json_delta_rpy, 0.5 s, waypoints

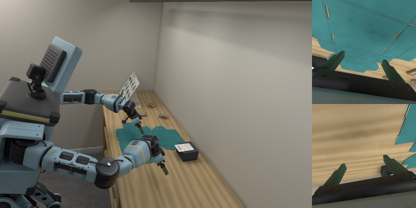R 691 -216 938, 47 0 -88, -1 100 -1, 110. L 687 203 942, 45 0 -89, -1 100 0, 110. Base. Camera 228 -1056 1754, 37 83 -41, 92 -37 10

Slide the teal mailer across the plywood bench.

{"right": {"position": {"x": -0.1, "y": -0.1, "z": 0.0}}, "left": {"position": {"x": 0.0, "y": -0.1, "z": 0.0}}, "base": {"forward": 3.4, "left": 84.5, "turn_left": -1.1}}
